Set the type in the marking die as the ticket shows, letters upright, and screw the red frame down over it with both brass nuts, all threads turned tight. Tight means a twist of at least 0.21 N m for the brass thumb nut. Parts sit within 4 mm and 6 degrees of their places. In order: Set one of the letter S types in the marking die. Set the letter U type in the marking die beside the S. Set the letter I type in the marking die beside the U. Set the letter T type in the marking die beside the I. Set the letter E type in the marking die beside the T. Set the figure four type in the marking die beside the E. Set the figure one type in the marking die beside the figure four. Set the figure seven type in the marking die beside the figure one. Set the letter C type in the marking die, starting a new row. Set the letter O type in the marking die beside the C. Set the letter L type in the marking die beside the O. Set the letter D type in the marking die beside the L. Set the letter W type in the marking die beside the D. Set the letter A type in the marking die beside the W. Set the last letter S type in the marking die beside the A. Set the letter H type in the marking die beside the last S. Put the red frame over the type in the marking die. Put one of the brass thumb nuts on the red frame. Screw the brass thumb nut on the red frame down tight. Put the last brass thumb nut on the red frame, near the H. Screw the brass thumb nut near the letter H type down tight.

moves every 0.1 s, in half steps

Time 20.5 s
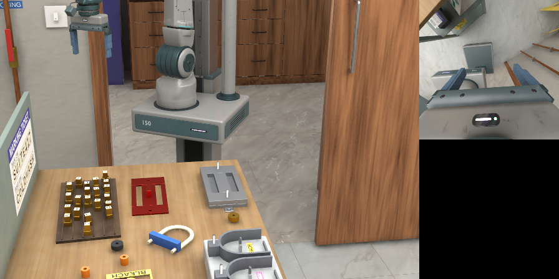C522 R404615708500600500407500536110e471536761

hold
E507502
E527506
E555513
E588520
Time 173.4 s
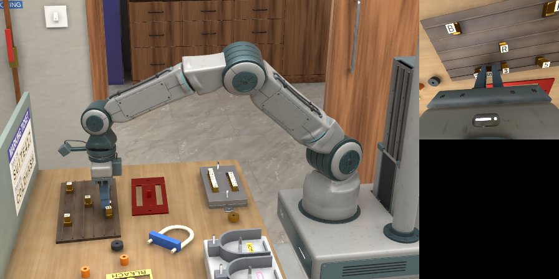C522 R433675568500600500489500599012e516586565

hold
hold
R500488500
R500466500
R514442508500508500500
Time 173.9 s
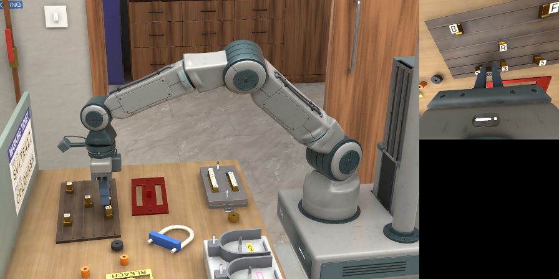C522 R433672568500600500489500599012e516585566

R539430523500522500500
R569442540500540500500e568444508
R595466556500556500500
R611490565500566500500
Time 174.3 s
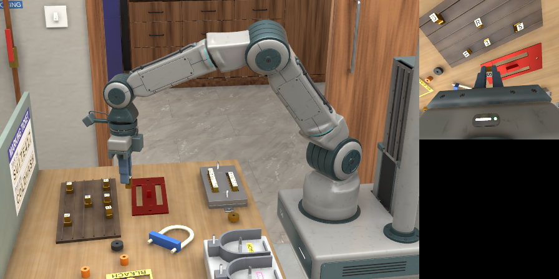C522 R448661577499600500520501598012e529575568

R616498569502568498500
R616500569502568498500
R616500569500568500500
R616498569500568500500
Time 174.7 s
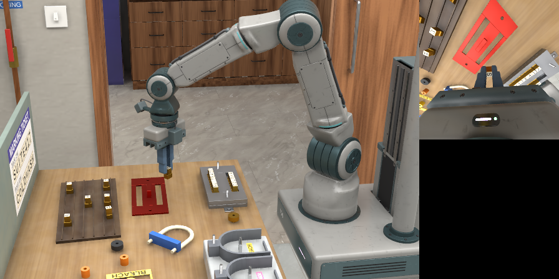C522 R469661589499600500559500581012e547564576

R616498569500568500500
R615500567500568498500
R616500569500568498500
R611502567500566498500
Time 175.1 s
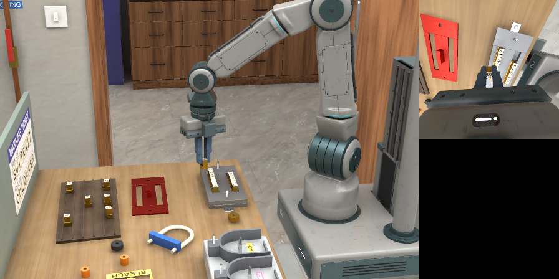C522 R493661603500600500590500544012e568557595

R603506560500560500500
R581514548502544500500e580512584
R553524531502524498500e539508537
R526526515502510498500
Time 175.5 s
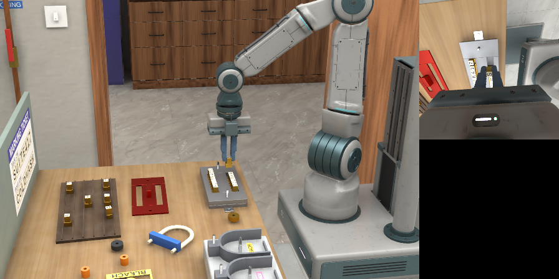C522 R511665614500600500599500513012e584558614

hold
R502502502
hold
hold
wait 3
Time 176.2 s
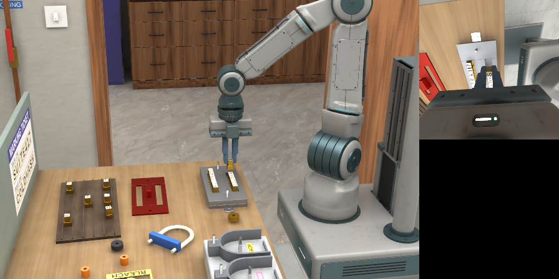C522 R511666614500600500599500512012e584558613

R498516500
R498530500500498500500
R498532498
R500524498
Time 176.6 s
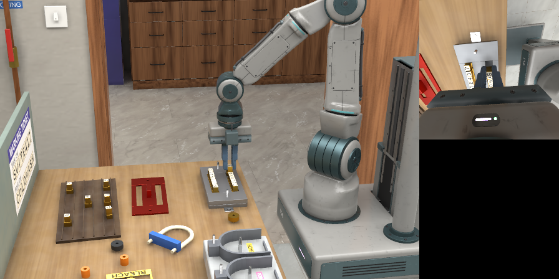C522 R511671614500600500599500513012e580557609

R500520496
R500518494
R500512494
hold
